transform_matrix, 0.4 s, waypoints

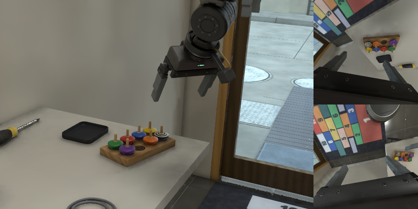R 499 -386 314, 0 0 -100, 0 100 0, 110. L 579 -115 152, 39 -32 -86, 64 77 0, 107. Camera 271 738 432, 37 -87 -32, -91 -40 5
right matrix: -1.000 0.001 -0.001 0.499 0.001 1.000 -0.004 -0.386 0.001 -0.004 -1.000 0.314; gripper: 0.110
left matrix: -0.662 0.639 0.391 0.579 0.553 0.769 -0.322 -0.115 -0.506 0.003 -0.862 0.152; gripper: 0.107

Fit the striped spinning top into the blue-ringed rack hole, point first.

right matrix: -1.000 0.000 0.000 0.499 0.000 1.000 -0.003 -0.387 0.000 -0.003 -1.000 0.313
left matrix: -0.662 0.642 0.386 0.565 0.555 0.767 -0.323 -0.110 -0.503 0.001 -0.864 0.162; gripper: 0.110
